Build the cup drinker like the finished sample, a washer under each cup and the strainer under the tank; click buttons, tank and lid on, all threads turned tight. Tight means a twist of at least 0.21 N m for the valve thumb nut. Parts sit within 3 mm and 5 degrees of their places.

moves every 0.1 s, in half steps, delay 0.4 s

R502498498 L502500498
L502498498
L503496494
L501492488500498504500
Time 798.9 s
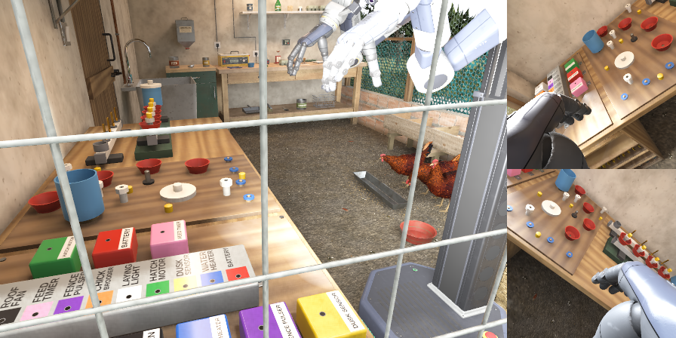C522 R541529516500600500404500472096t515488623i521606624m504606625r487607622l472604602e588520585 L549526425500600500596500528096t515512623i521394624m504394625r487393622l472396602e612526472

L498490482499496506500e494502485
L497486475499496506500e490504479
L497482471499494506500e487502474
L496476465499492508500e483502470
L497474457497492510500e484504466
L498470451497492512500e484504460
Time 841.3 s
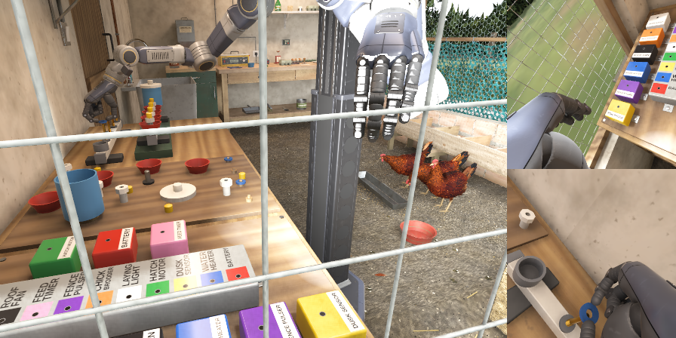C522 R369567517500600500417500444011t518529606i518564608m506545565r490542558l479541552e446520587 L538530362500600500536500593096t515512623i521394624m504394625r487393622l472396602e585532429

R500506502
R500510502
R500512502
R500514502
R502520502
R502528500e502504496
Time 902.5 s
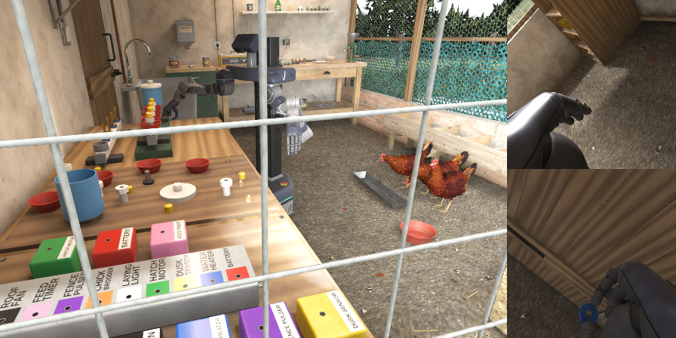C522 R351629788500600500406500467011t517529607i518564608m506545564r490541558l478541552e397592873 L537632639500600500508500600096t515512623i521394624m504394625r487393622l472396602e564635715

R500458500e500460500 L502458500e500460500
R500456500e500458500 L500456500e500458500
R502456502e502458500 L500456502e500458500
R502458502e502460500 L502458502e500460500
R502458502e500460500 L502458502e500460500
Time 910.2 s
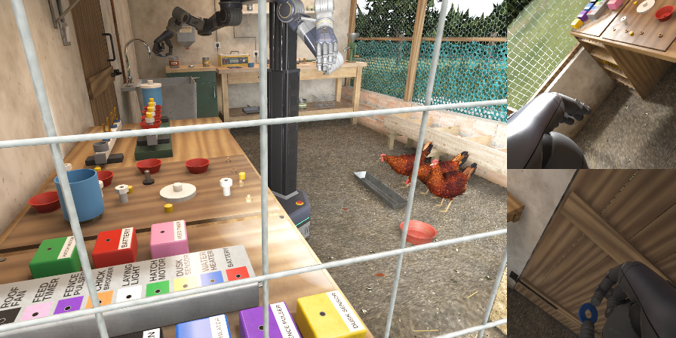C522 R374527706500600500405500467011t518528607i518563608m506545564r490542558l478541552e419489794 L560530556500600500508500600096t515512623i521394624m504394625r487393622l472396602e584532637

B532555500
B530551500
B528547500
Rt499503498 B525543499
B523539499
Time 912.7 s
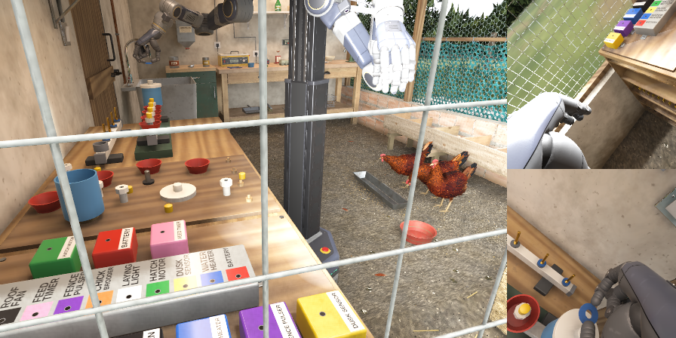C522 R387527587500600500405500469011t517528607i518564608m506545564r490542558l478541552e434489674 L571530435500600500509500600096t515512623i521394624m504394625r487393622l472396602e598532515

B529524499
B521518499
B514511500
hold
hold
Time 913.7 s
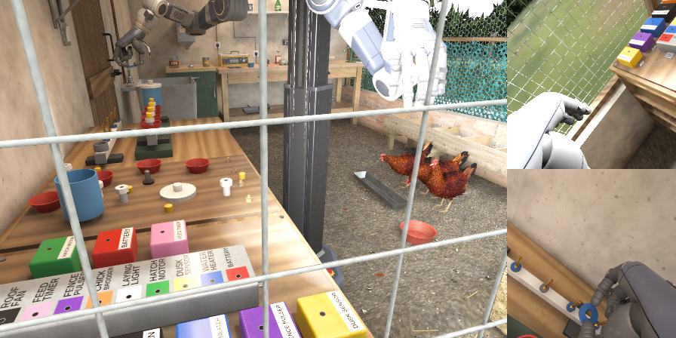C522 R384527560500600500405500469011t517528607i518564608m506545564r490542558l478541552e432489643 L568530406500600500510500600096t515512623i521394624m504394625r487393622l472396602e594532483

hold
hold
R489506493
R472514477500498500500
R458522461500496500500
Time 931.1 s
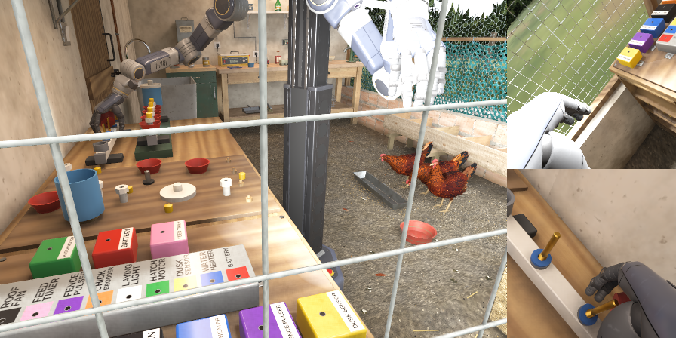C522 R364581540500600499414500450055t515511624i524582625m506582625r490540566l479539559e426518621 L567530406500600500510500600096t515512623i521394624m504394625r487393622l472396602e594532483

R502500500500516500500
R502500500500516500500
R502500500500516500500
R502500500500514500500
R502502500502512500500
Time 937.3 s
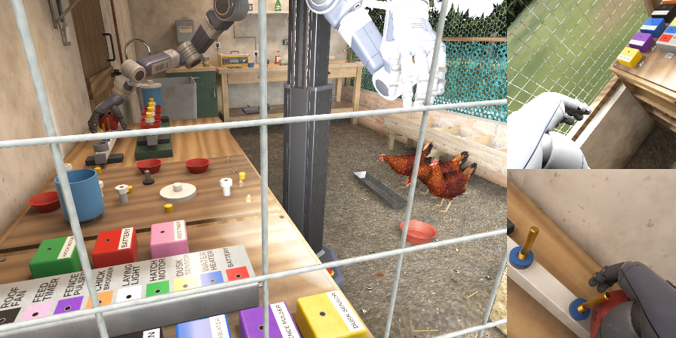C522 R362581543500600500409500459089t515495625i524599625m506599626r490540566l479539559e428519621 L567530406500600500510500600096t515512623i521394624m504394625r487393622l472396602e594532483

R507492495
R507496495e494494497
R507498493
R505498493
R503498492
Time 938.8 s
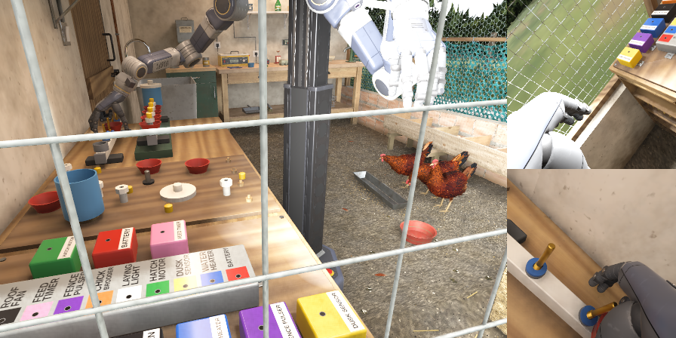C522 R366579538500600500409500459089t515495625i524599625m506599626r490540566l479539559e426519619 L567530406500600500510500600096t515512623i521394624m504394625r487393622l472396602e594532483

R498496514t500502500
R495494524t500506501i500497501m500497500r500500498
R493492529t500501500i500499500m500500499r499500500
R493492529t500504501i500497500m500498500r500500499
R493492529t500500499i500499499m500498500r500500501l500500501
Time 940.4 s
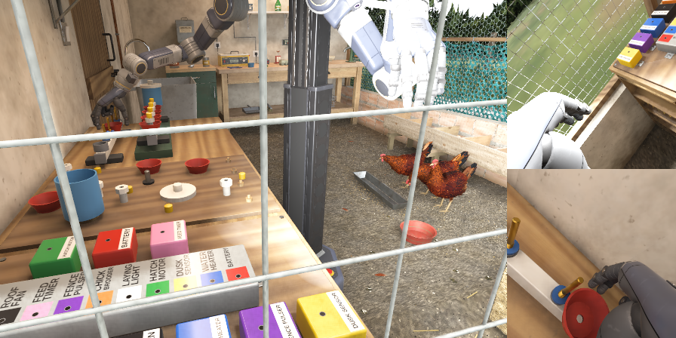C522 R362577550500600500409500459083t515497624i524596626m506596625r490540566l479539560e429516627 L567530406500600500510500600096t515512623i521394624m504394625r487393622l472396602e594532482

Rt500503500i500499500m500499500
Rt500506500i500499500m500499499r500501498l500501498
Rt500511500i500496500m500496499r500500497l501500497
Rr500500497l501500497
Rt501511500i499493500m500493500r500500497l501500497
Ri499493500r500500497
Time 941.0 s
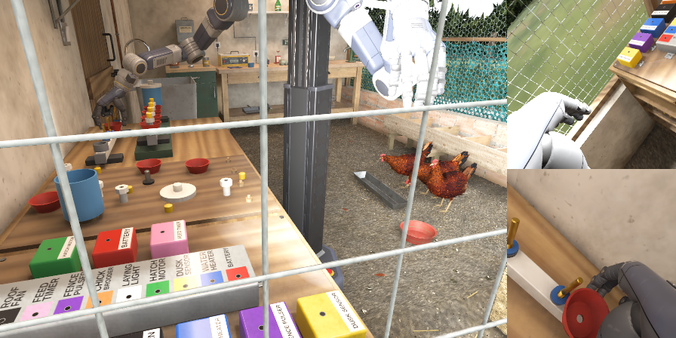C522 R362577550500600500409500459066t515507624i524588626m506587625r490540566l479539560e429516626 L567530406500600500510500600096t515512623i521394624m504394625r487393622l472396602e594532482

Rt501511499r500500497l500500498
Rr500500497l500500498
Rl500500498
R502490502r500501497l500501498
R502478504
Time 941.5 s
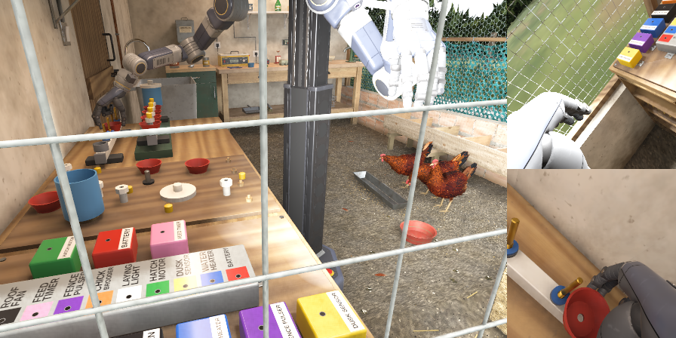C522 R362577550500600500409500459061t515510625i524586625m506585625r491540561l479539555e429516626 L567530406500600500510500600096t515512623i521394624m504394625r487393622l472396602e594532482

R500466504
R500460502r499501499l500501499
R502454502
R502452500e489474507
R503452494r500501499l500501499e486474502
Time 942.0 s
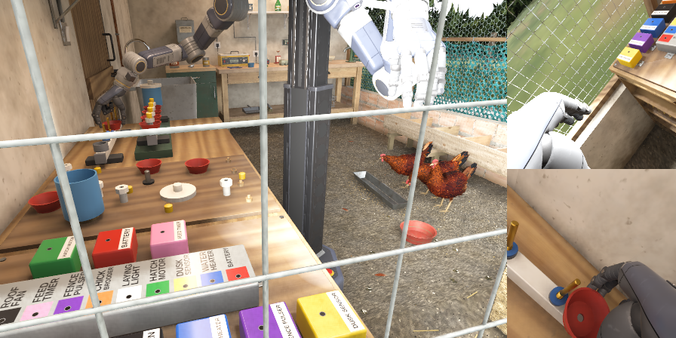C522 R362572550500600500409500459060t515510624i524586625m506585625r491541557l479540552e429514627 L567530406500600500510500600096t515512623i521394624m504394625r487393622l472396602e594532482

R503458488e484482496
R505476472e480492484
R507492460e477498473
R507500457
R506502462
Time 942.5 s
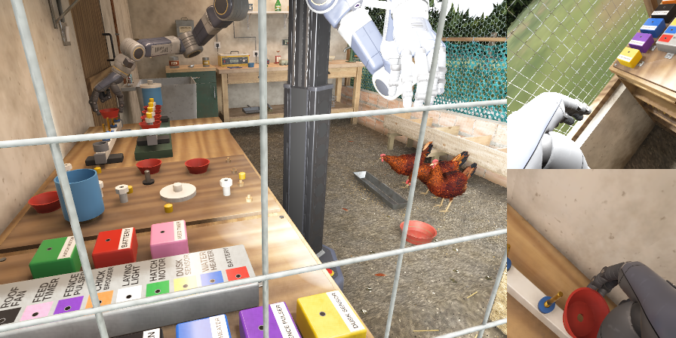C522 R362560549500600500409500459060t515510624i524586625m506585625r490542556l478542551e426509628 L567530406500600500510500600096t515512623i521394624m504394625r487393622l472396602e594532483

R505502478
hold
hold
hold
R506500503
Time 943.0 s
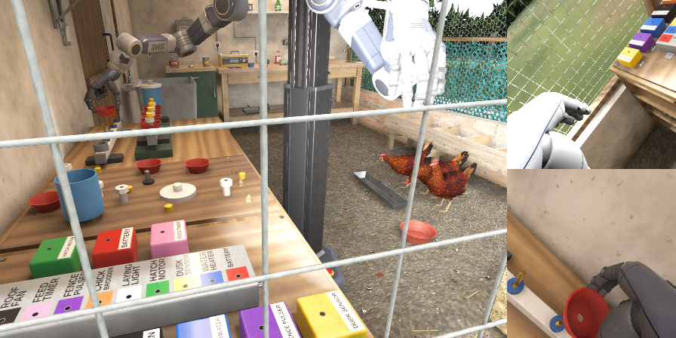C522 R363560539500600500409500459060t515510624i524586625m506585625r490542556l478542551e421509622 L567530405500600500510500600096t515512623i521394624m504394625r487393622l472396602e594532483

R508500503
R506502503
R504504502
R502502502t499510499i500494500m500494499r500501500
hold
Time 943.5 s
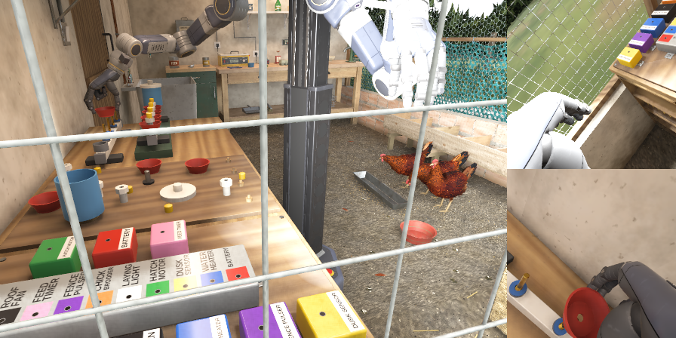C522 R364560539500600500409500459060t515510624i524586625m506585625r490542556l478542551e421509622 L567530406500600500510500600096t515512623i521394624m504394625r487393622l472396602e594532483

hold
R500504502
R500512502
R502520500t501511500
R502524500
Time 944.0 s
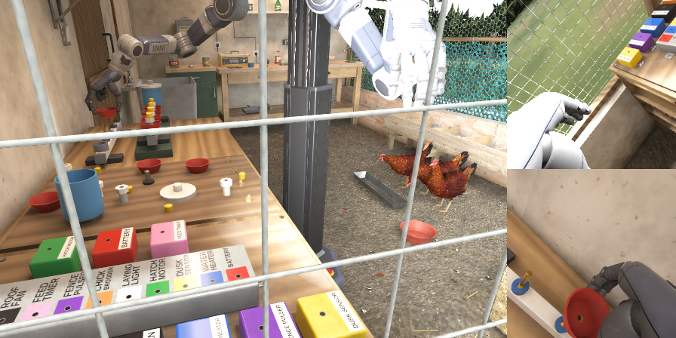C522 R364561539500600500409500459060t514510624i524586625m506585625r490543556l478542551e422510622 L567530406500600500510500600096t515512623i521394624m504394625r487393622l472396602e594532483

R502532500
R502540502e505514494
R502540502e505512494
R502534502
R502520502
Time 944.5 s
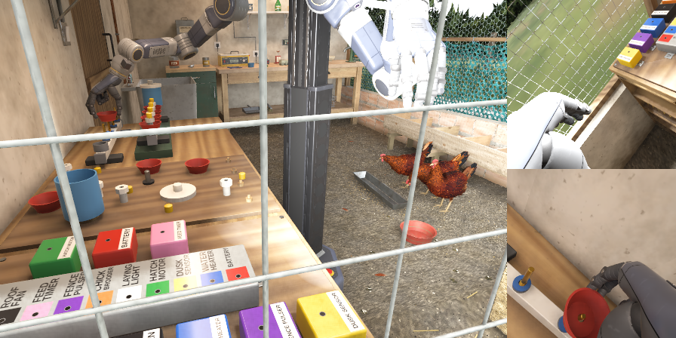C522 R364567539500600500409500459060t514510624i524585625m506585625r490543556l478542551e423513621 L567530406500600500510500600096t515512623i521394624m504394625r487393622l472396602e594532483

hold
Rt502511499
hold
Rt501508500i499496500m500496500
Rt500502500i500498500m500499500
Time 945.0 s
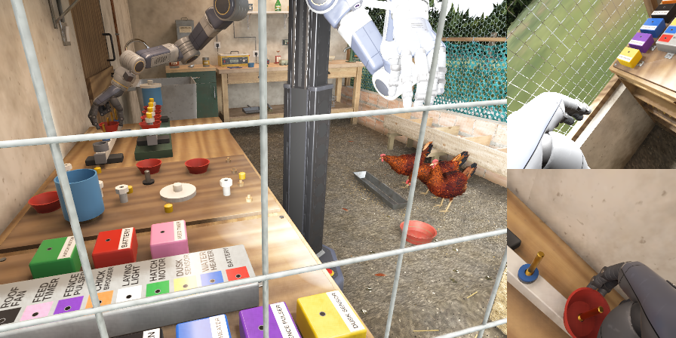C522 R364574539500600500409500459060t514510624i524585625m506585625r490543556l478542551e424516621 L567530406500600500510500600096t515512623i521394624m504394625r487393622l472396602e594532483

Rt499499500i500501500m500501500
Rt499498500i500502500m500502500
Rt499497500i500503500m500503500
R500498500t500496500i500504500m500504500
Rt500491500i500508500m500508500r500498503l500498504
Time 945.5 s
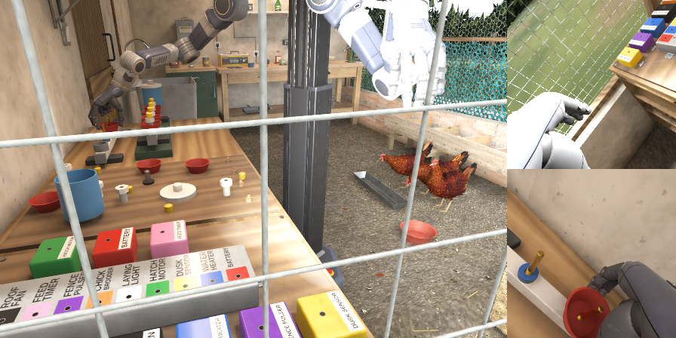C522 R364574539500600500409500459062t515509624i524586625m506586625r490543556l478542551e424516621 L567530406500600500510500600096t515512623i521394624m504394625r487393622l472396602e594532483

Rt501492500i500505500m500506500r500498506l500499503
Rr500498506l501498505
Rr500500502l500500503
Rr500500502l500500503
R502498502r500500502l500500502
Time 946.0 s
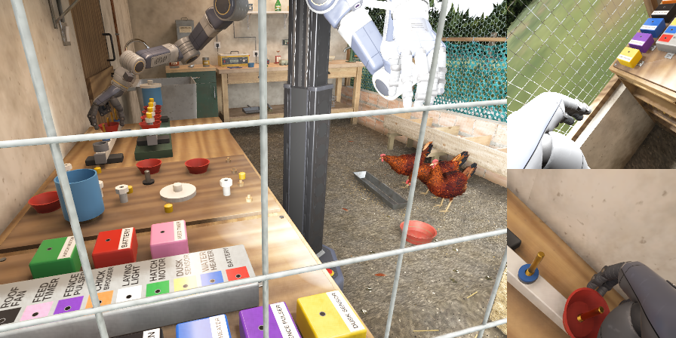C522 R364574539500600500409500459079t514500624i524595626m506594625r490541559l478540554e424516620 L567530406500600500510500600096t515512623i521394624m504394625r487393622l472396602e594532483

hold
R502496502r500500502l500500501
R502492502r500500502l500500501
R502474502
R502454498
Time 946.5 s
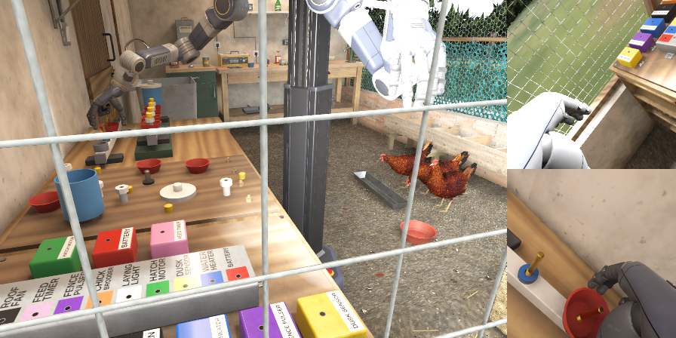C522 R364574539500600500409500459081t515498624i524594625m506595625r490541564l478540558e424515621 L567530406500600500510500600096t515512623i521394624m504394625r487393622l472396602e594532483

R514434483500496500500l501499501e480470502
R530422465500490500500e472464495
R551430439500486500500e468472478
R570446419500484500500e467484458
R577460406500482500500e464490442
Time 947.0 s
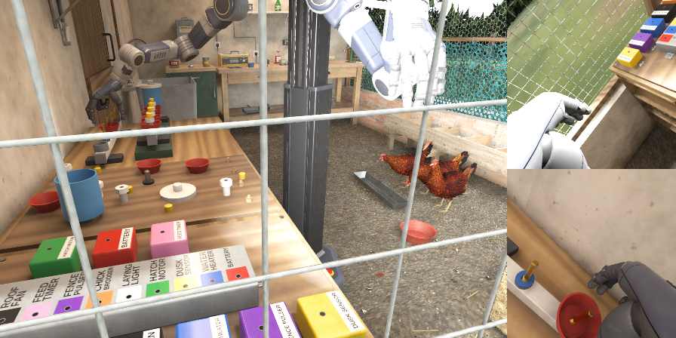C522 R365565538500600500409500458081t515498624i524594625m506595625r490541566l478540559e422512621 L567530406500600500510500600096t515512623i521394624m504394625r487393622l472396602e594532483

R579470404500482500500e464492431
R582480403500484500500e467496422
R582488403500484500500e472498414
R582498403500482500500e478498409
R580508403500482500500e487504406
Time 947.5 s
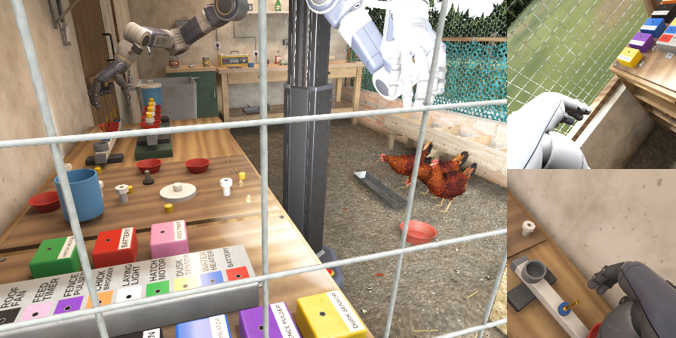C522 R383551516500600500417500445081t515498624i524595625m506595625r490541566l479539560e413507609 L567530406500600500510500600096t515512623i521394624m504394625r487393622l472396602e594532483

R579522404498482500500e497510405
R577536408498482498500e506514410
R570556415500484500500e518524417
R563572429500484500500e524528428
R546584449498484500500e525530455
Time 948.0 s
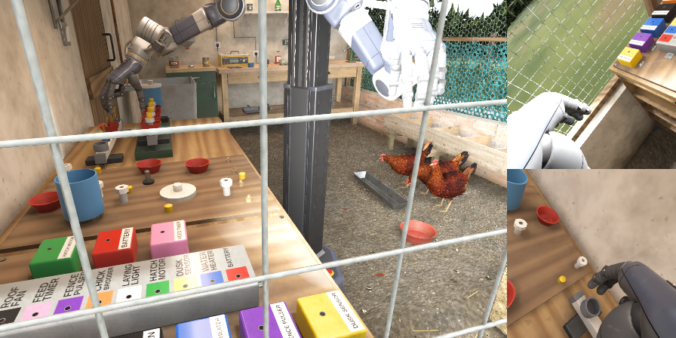C522 R405552488500600500427500432081t515498624i524595625m506595625r490541566l479539560e408507584 L567530406500600500510500600096t515512623i521394624m504394625r487393622l472396602e594532483

R526584469498486500500e523532476
R512568487498490500500e517526492
R504548498498494500500e510518499
R500524502
R500506504
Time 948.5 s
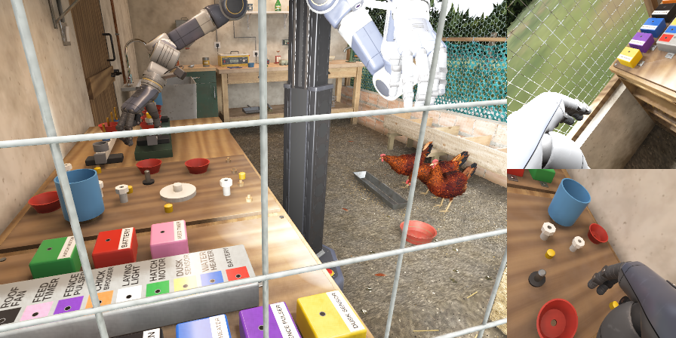C522 R420571470500600501438501422081t515498624i524595625m506595625r490541566l479539560e414514567 L568530405500600500510500600096t515512623i521394624m504394625r487393622l472396602e594532483

R500500504
hold
hold
hold
hold
R498498504
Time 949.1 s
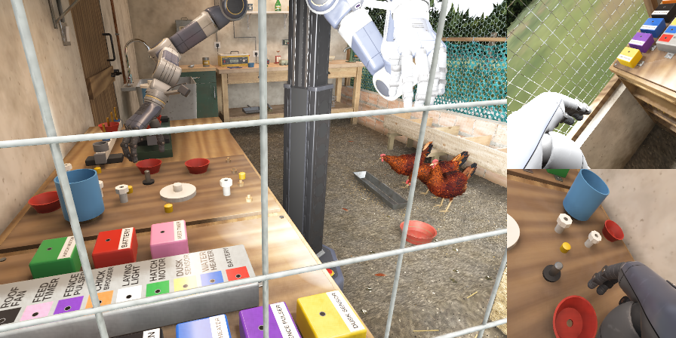C522 R420578470500600500440500420081t515498624i524595625m506595625r490541566l479539560e415517567 L567530405500600500510500600096t515512623i521394624m504394625r487393622l472396602e594532483

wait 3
R502514504
R504530504
R502534504
R500528502t500505500i500496500m500496500
R502518502t500512500i500488500m500488500
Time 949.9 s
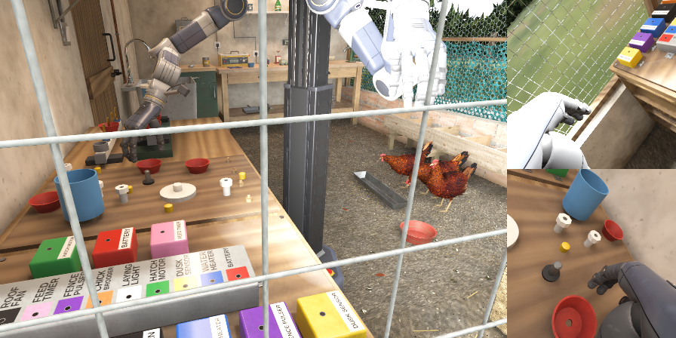C522 R420580470500600500440500420081t515498624i524595625m506595625r490541566l479539560e415517568 L568530405500600500510500600096t515512623i521394624m504394625r487393622l472396602e594532483

R502506502t500504500i500498500m500498500
R500502504t500502500i500499500m500498500
Rt500501500i500499500m500499500
Rt500506500i499495500m500495500l500500499
R500498502t500510500i499494500m500494499r500500497l500500497
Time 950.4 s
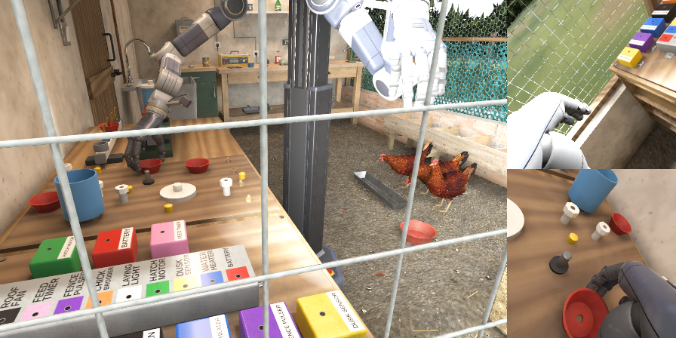C522 R420586470500600500440500420068t515505624i524589626m506589625r490541566l479539560e417520567 L567530405500600500510500600096t515512623i521394624m504394625r487393622l472396602e594532483

R500494502t500512500i499494500m500494499l501500497
R500474504500502500500i500495500r500500497
R497450506500504500500t501512500i500493500m500494500r500500497l501501497e486478500
R492420513500508500500e477468505
R485398524500512500500r500500497l500500498e474464513
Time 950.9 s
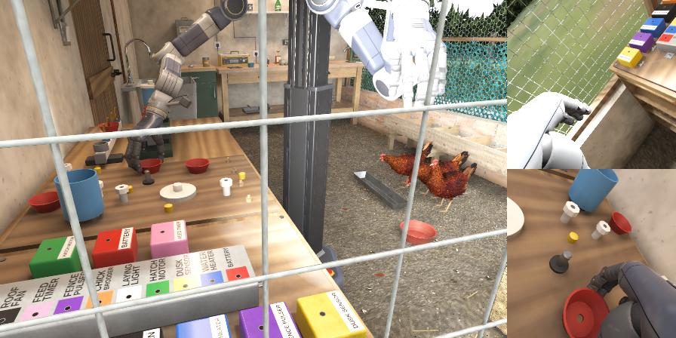C522 R420586470500600500440500420062t515508624i523586625m506585625r490541563l479539557e417520568 L567530405500600500510500600096t515512623i521394624m504394625r487393622l472396602e594532483

R471390545500516500500m500494499r500500497l500500498e472462531
R458392564500516500500e470460549
R446408582500516500500e474466567
R437426595500516500500t500511499r499501498l500501499e482472583
R430444605500516500500e493478596
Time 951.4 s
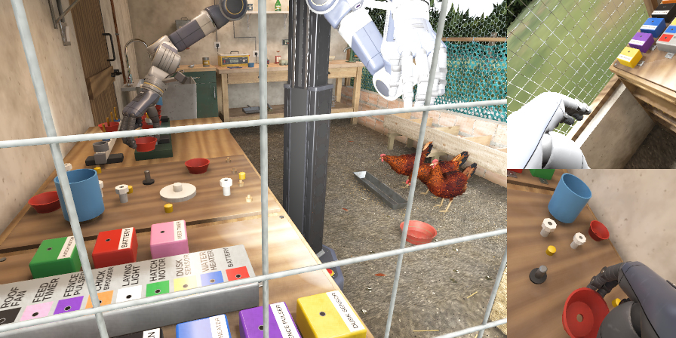C522 R415561477500600500432500427061t515509625i524585626m506585625r491540559l479540553e412512572 L568530405500600500510500600096t515512623i521394624m504394625r487393622l472396602e594532483

R427458610500516500500e504484601
R427472612502516498500r500501499l500501499e514490602
R425484612502516498500e525494599
R423494612500516500500e533494596
R422502614500518500500
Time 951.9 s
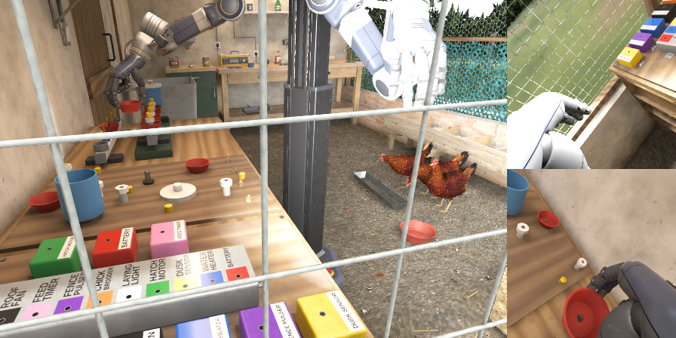C522 R397544504500600499421499438061t515509624i524585626m506584625r490541557l479541552e408506596 L567530406500600500510500600096t515512623i521394624m504394625r487393622l472396602e594532483

R424510614502518500500
R427518612502516500500e547504568
R427526608500516500500e545502560
R427532606500516502500e545506549
R437540595500514502500e538512535
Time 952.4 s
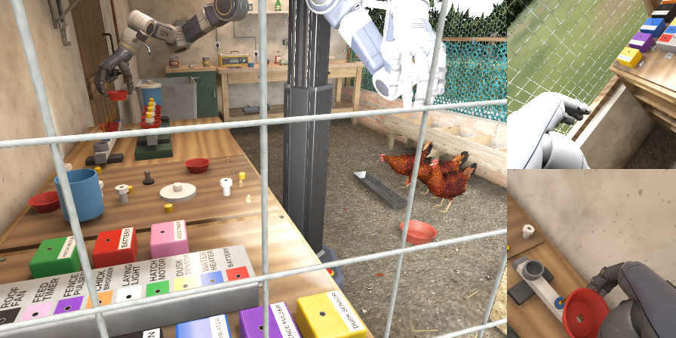C522 R376544535500600500413500452061t515509624i524585626m506584625r490542556l478542551e419506621 L567530406500600500510500600096t515512623i521394624m504394625r487393622l472396602e594532483

R448546581500514500500e530514522
R466544554500510500500
R483536528502506500500
R495520511502504502500
R500506504500502502500
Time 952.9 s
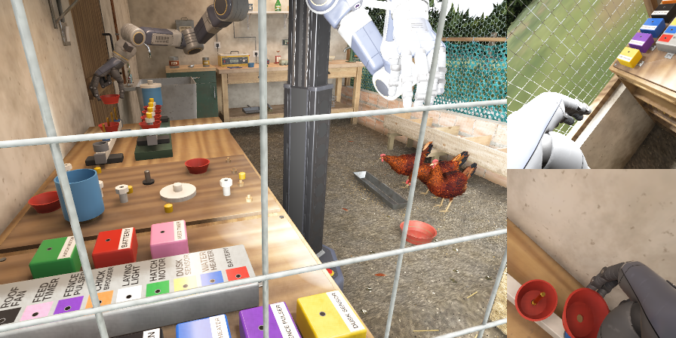C522 R359555560500600500407500464061t515509624i524585626m506584625r490542556l478542551e430508633 L567530406500600500510500600096t515512623i521394624m504394625r487393622l472396602e594532482

hold
hold
hold
hold
R502498498
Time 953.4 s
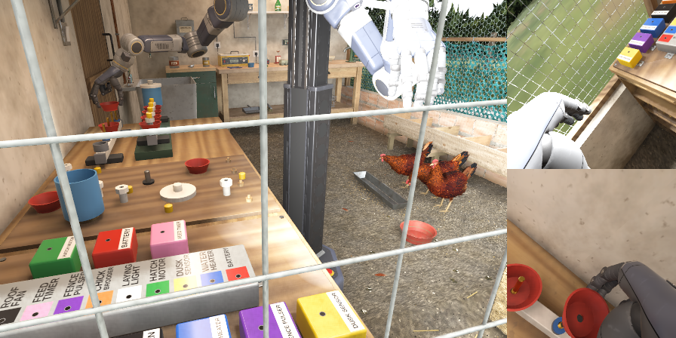C522 R357559562500600500406500466061t515509624i524585626m506584625r490542556l478542551e432510633 L567530406500600500510500600096t515512623i521394624m504394625r487393622l472396602e594532482

hold
hold
R502498500
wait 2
R504504502
R504510500
R504514500
